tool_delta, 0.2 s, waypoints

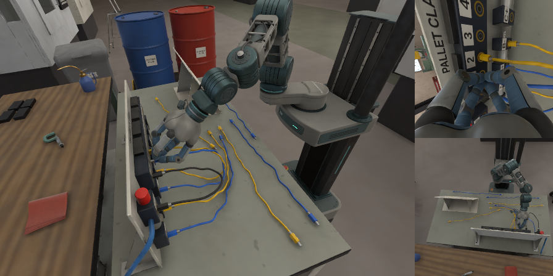R -167 411 419, -70 69 -19, 66 52 -55, 5, tips 0 -9 156, 14 0 155, 0 15 154, -7 0 157. Base. Camera 632, -4 65 76, 100 6 0

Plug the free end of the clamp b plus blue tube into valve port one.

R496495504502498500495t500524483i468500477m500470479r536500470 B500500500
